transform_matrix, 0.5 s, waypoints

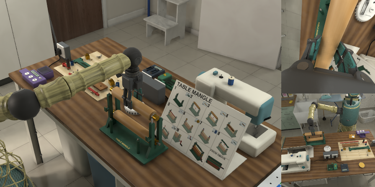R 809 -486 234, 0 0 -100, 94 34 0, 49. Base. Camera 345 -1745 1204, 30 76 -57, 93 -38 -1
matrix: -0.343 0.939 -0.001 0.809 0.939 0.343 0.002 -0.486 0.003 0.000 -1.000 0.234; gripper: 0.049
base: 0.000 0.000 0.000

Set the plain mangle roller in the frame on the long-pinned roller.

matrix: -0.343 0.939 -0.001 0.809 0.939 0.343 0.002 -0.485 0.002 0.000 -1.000 0.215; gripper: 0.039
